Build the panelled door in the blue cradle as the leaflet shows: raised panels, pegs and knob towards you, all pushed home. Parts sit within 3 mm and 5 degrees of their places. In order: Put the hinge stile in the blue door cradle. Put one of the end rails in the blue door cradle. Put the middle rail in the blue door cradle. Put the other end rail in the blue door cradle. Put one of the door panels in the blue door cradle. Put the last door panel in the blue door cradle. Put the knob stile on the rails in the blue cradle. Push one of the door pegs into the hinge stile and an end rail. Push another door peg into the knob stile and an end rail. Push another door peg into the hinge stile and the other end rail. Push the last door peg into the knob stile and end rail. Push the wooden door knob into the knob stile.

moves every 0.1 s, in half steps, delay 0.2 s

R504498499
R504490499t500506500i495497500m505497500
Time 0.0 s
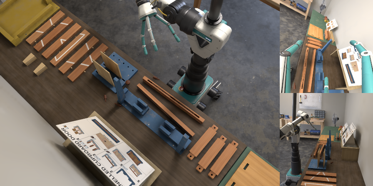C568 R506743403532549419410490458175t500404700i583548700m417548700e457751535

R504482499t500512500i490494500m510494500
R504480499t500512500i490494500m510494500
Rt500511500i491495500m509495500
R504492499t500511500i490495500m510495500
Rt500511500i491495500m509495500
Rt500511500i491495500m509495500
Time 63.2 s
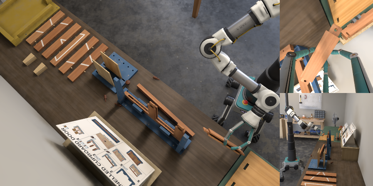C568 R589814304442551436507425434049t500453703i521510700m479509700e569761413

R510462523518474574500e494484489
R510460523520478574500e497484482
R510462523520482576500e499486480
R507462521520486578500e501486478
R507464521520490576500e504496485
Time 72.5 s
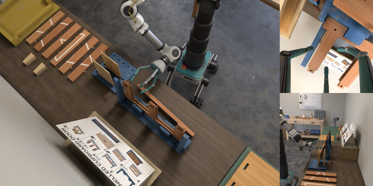C568 R475821389430501429571501430088t500445699i542524700m458524699e468771487

Rt500504500
hold
hold
hold
R498488514512498500500t500506500i495497500m505497500
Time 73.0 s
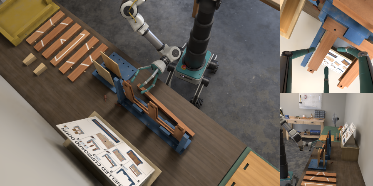C568 R475821388430501429571501430084t500451699i542524700m458524699e468771487

R491476530526494500500t500511500i490494500m510494500
R480462550542488499500t500512500i490494500m510494500
R473452563554484498500t500512500i489494500m510494500e408406569
R470446569561478499500t500506500i495497500m505497500e406388582
R471444571562474498500t500506499i492495498m508496499e413380591
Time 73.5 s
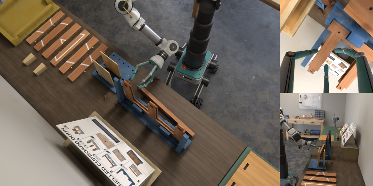C568 R473817395434517427575515436058t500465699i531518700m469518699e457761494

R471446571561470499500t500502500i498499500m501499500
R468448568559468499500t500500501
R466452564556464497500t500508499i491495498m509495498
R461458561556462495500t500502500i498499500m502499500
R456462556554458496500t500505499i495497499m505497499
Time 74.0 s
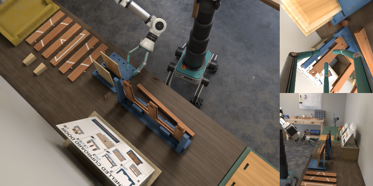C568 R466809410450551430586537466044t500471700i524514699m475514699e441736516

R453466550552456494500t500498501i503502502m497502502
R448470545549456492500i502501501m498501501
R445476539549454492500
R441482534547452491500
R438486530545450489500
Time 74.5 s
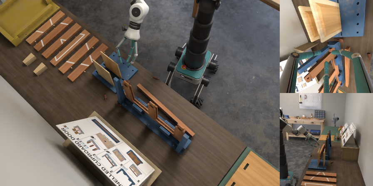C568 R456805422474578443592538510041t500473700i523513700m476513700e440717540

R435492526543448487500
R433494525540446486500
R433496525538444482500
R435498524535444480500
R446496519529450479500
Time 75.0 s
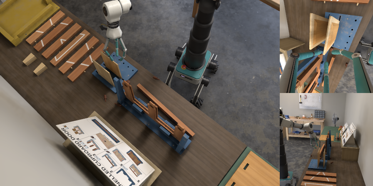C568 R444804428497593462584522549042t500473700i524514700m476513700e440711544

R460496514522460482500
R479494507513476490500
R493496507507488495500
hold
hold
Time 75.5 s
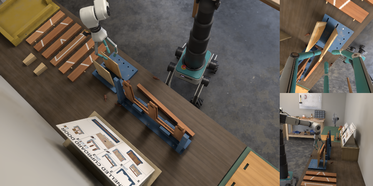C568 R435805433518596480567503574042t500473700i524514700m476513700e439707534

hold
hold
R496518503
R493540505498500502500
R493564505
R494572503
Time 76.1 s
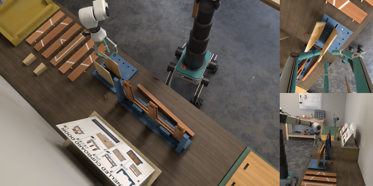C568 R434806433518597482567502575042t500473700i524514700m476513700e438708532

R498562500
R500544498
R502522498
hold
R502500502
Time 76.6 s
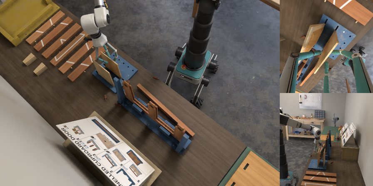C568 R433819433518597481566502575042t500473700i524514700m476513700e438711529

hold
hold
Rt500507501i494496500m507496500
hold
Rt500508500i495497500m505497500
Rt500509499
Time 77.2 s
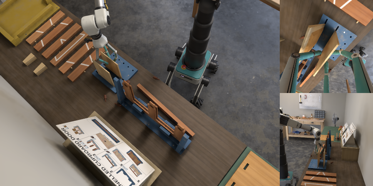C568 R433820433518597481566502575034t500477700i521512700m480511700e438711529

Rt500509499
Rt500509499
Rt500509498
Rt500510498i499499500
Rt500508498i499497499m501498500
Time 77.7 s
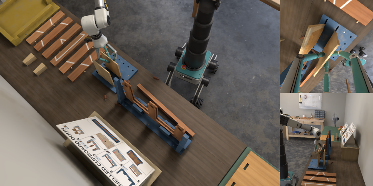C568 R433820433518597481566503575022t500489700i518511700m482511700e438711529

Ri499495499m501496499
Ri498493498m501493499
Ri498491498m502491498
Ri498489498m502490498
hold
R502490502
R502478502
R506458499
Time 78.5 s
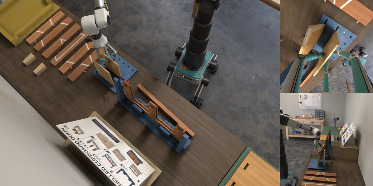C568 R433820433518597481566502575021t500488700i518509699m483509699e438711529

R510438496
R522422488
R542414473e501474496
R562408458
R578402445
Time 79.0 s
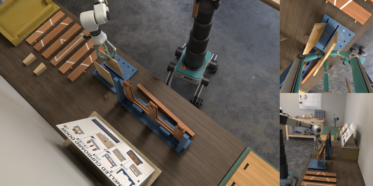C568 R435808431517597481567503575021t500488701i518508699m483509699e438708531

R587396438
R589394435
R589394433
R584394430e506454436
R579396425e509452430
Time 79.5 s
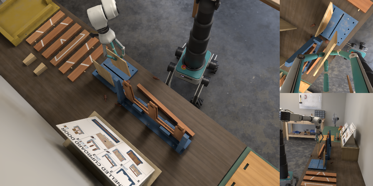C568 R450789419517597481567503575021t500488701i518508699m483509699e438703525

R572394418e514450421
R567396412e520448412
R562396405e526448409
R557396400e533450404
R553396397e541452400
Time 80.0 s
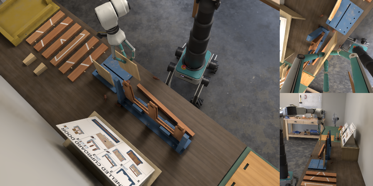C568 R467765400517597481566502575021t500488701i518508699m483509699e442689504

R548396395e547454401
R546396394498498500500e555456398
R542408396e559464400
R535424403e560472407
R524454423
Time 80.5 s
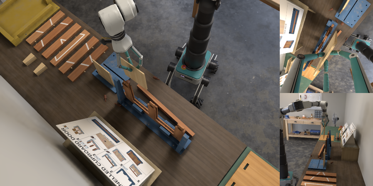C568 R477744377518597481566502575021t500488701i518508699m483509699e453679481

R508488450
R498510476
R495512493
hold
hold
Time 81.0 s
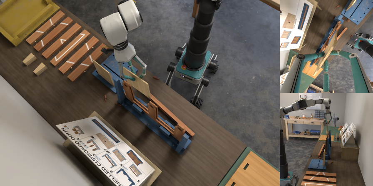C568 R478741366518597481566502575021t500488701i518508699m483509699e459678471

hold
R504496501
R504496501498502502500
R509496507495508505500
R514494512491512507500
R514494512493510505500
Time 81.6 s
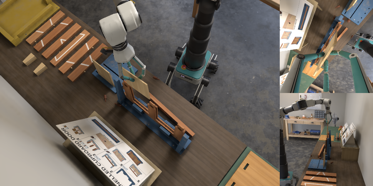C568 R478741365517597480566504575021t500488701i518508699m483509699e459678472

hold
R507496503
hold
hold
hold
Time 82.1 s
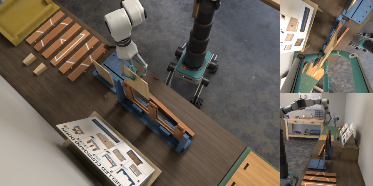C568 R479741367513596476570508571021t500488701i518508699m483509699e457677475

hold
hold
hold
hold
R506500501
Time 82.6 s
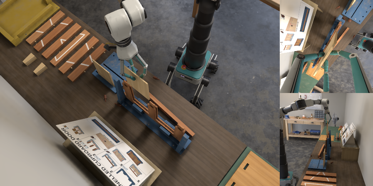C568 R479741367513596476570508571021t500488701i518508699m483509699e457677475

R506506501
R506514501
R504520501
R502526502
R502532502
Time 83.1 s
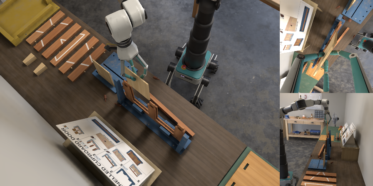C568 R480743367513596476570508571021t500488701i518508699m483509699e457678475

R504536501e494514499
R504536501
R504532501
R504530501
R502520502
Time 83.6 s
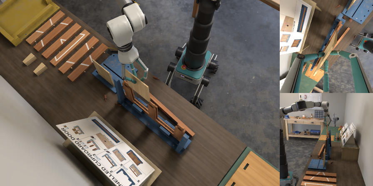C568 R480750366513596476570508571021t500488701i518508699m483509699e456681475

hold
hold
hold
R505514503
R504534501
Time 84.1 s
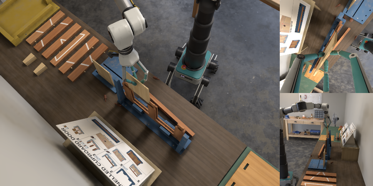C568 R479754366513596476570508571021t500488701i518508699m483509699e455683475

R502562502e493528497
R502580502e491536497
R502594502e491542495
R504602501e491550493
R505610503e493554491
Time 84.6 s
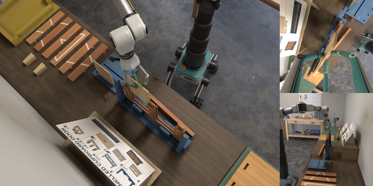C568 R479765366513596476570508571021t500488701i518508699m483509699e454686474

R505610503e494552491
R503604504e496550490
R502592502e499544492
R502574502
R504558501
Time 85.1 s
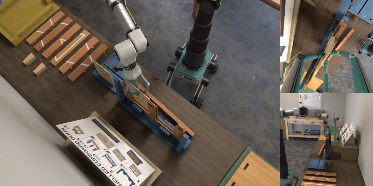C568 R479791367513596476570508571021t500488701i518508699m483509699e453698472

R504542501
R505534503
R503520504
hold
hold
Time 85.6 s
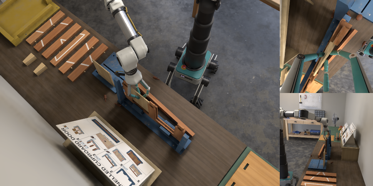C568 R479801367513596476570508571021t500488701i518508699m483508699e453703471

R504502501
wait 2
Rt500505498i500501500m500501500
R504496501t500501500i499500500m500500501
R504476501t500499500i501500500m499500500
R504452501t500497500i502499500m498499500e499476506
R504426501t500498500i503500500m497500500e498466511
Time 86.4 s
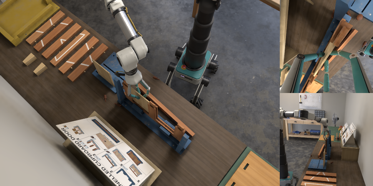C568 R479801367513596476570508571022t500488700i517510699m483510699e453704471

R503414504t500497500i503501500m497501500e498460512
R502420502t500489499i507505500m493505500
R502436502t500487499i507506500m492506500
R504460501t500491499i504504500m495504500
Ri500501500m500501500
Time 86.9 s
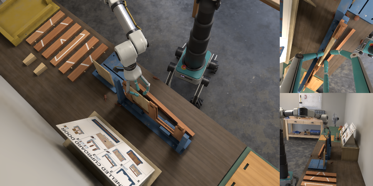C568 R479788367513596476570508571032t500481701i522511699m479511699e453697473

Ri498499500m503499500
Rt500501500i497499500
hold
Ri499500500
R496494513
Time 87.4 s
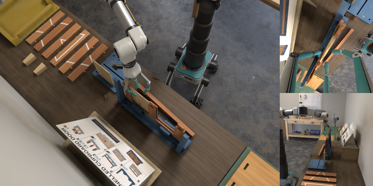C568 R479783367513596476570508571042t500472700i524514699m476514699e453695473

R484486537498500498500
R465474570497498496500
R446464604497498494500e449492613
R434462620497498492500e450494629
R430468622497498492500e456502630
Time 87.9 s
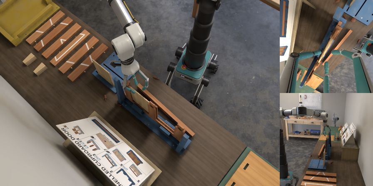C568 R476781374514596475570508571042t500473700i524514699m476514699e447694484

R429482614499496494500e465514623
R423498605499496494500e473522612
R418518594499496494500e480530602
R409538587499498494500e485534587
R401558580499498494500e490542577
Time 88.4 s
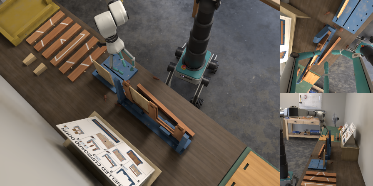C568 R461776396519594473569507572042t500473700i524514699m476514699e440695507

R394576571499498494500e493544558
R393588566499498494500e496540539
R392594560497498494500e498534523
R403588552497498494500
R418572543
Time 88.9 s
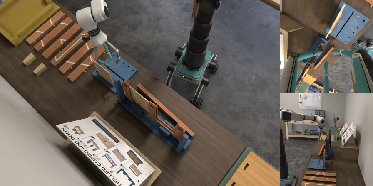C568 R437791414525593472568504574042t500473700i524514699m476514699e438704523

R442550531
R470526517
R491508507
hold
hold
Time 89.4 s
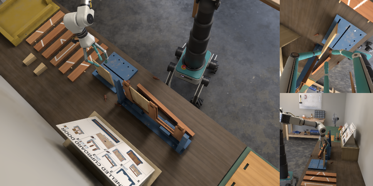C568 R423804421528592471567503574042t500473700i524514699m476514699e438708523

R498518498500500498500
R493540497
R493564495
R495574497
R498564498e501526467
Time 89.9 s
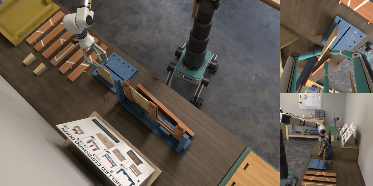C568 R422809421528591471567502574042t500473700i524514699m476514699e438711521

R500544500e502514475
R502522498e501512482
Re500508488
hold
hold
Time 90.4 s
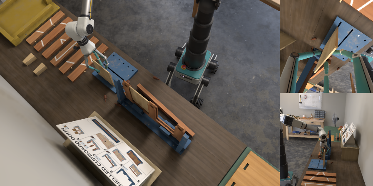C568 R421820420529591471567502574042t500473700i524514699m476514699e438714516

R503496504500500500500
hold
R502496502
hold
Rt500507501i494496500m506496500
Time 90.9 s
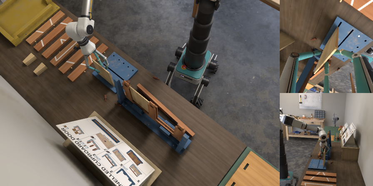C568 R421820420529591471567502574042t500473700i524514699m476514699e438714516

hold
Rt500507500i495497500m505497500
Rt500509499
Rt500509499
Rt500509499
R504496501t500509498
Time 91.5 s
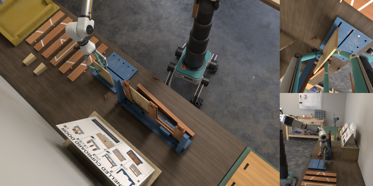C568 R421820420529591471567502574024t500485700i518510699m482510699e438714516

Rt500509498
Rt500508498i499497500m501497500
Ri499495500m501495500
Ri498493499m501492499
Ri498491499m501490499
Ri498491498m501489498
hold
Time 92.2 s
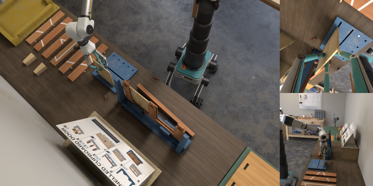C568 R421820420529591471567502574021t500490700i518511700m483511700e438714516

R504494501
R504484501
R504470501
R508448501
R521434503
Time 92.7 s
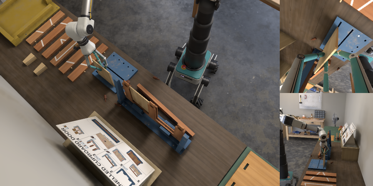C568 R421819420529591471567502574021t500488700i517509700m482509700e438714517

R547432505
R572436505
R587442496e500482528
R593444485e500480512
R600438464e501476494
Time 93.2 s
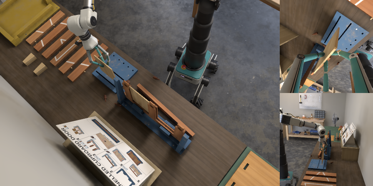C568 R429807420528591471567503574021t500488701i517509699m482508700e438710523

R611428444e502474473
R621412422e502468451
R629402409e505462430
R624402403e509458418
R615410407500500498500e514458419
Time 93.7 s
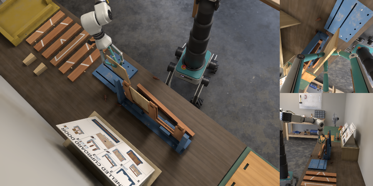C568 R451792410528591471567502574021t500488701i517509699m482508700e438705521

R608416412e517460418
R602416415e522460420
R602416415e527458417
R602416415e534458410
R604416415e539458413
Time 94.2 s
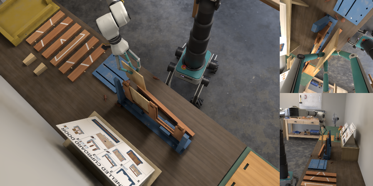C568 R476772388529591471567502574021t500488701i517509699m482508700e443693499

R606416414498502500500e546458408
R613410405e559456398
R619402394e574454389
R612404391e582458390
R597414396e585468396
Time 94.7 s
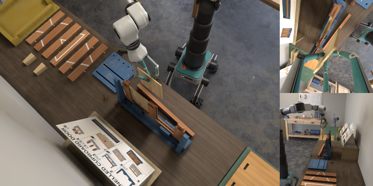C568 R499754368529591471568502574021t500488701i517509699m482508700e454683477

R572428408e577480413
R549440415e573490424
R527454413e575502423
R510468411e578514419
R499494429e559522438
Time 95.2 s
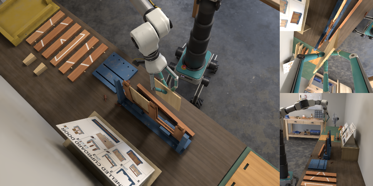C568 R513739346529591471568502574021t500488701i517509699m482508700e472678457

R493516455
R493516481
hold
hold
hold
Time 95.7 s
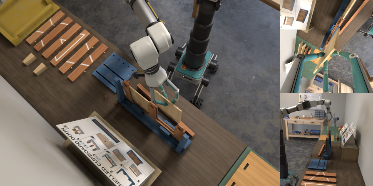C568 R512741336529591471568502574021t500488701i517509699m482508700e480681449

hold
R507498505497500507500
R509498507493500509500
R505502503497500505500
R498508498500500498500
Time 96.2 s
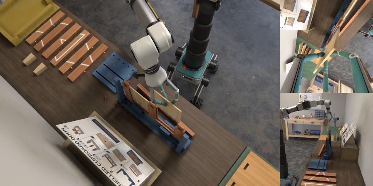C568 R512741336527591470568504574021t500488701i517509699m482508700e479681449

R497516496
R499524496502498498500
R502526500
R505530503
R505534503e495516497
